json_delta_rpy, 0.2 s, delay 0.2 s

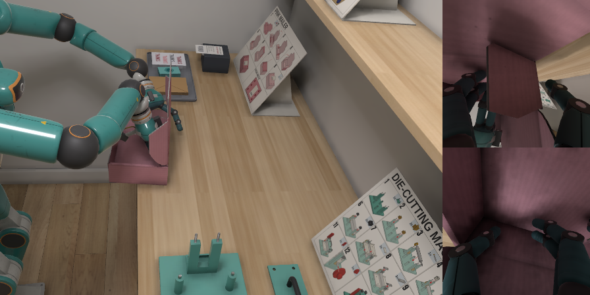R 549 -10 858, 36 -7 -93, -21 97 -15, 52, tips 0 -35 145, 12 34 146, -12 34 146. L 565 124 854, 35 -76 -55, 94 32 15, 99, tips 0 59 145, 12 -57 146, -12 -57 147. Base. Camera 470 -1025 1723, 20 76 -62, 98 -15 13

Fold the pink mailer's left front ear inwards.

{"right": {"position": {"x": 8.2, "y": -2.6, "z": -0.6}, "rotation": {"roll": -0.1, "pitch": 0.1, "yaw": 2.1}, "grip": 0.42}, "left": {"position": {"x": 2.5, "y": -1.6, "z": -0.2}, "rotation": {"roll": 0.3, "pitch": -0.2, "yaw": 2.2}}}
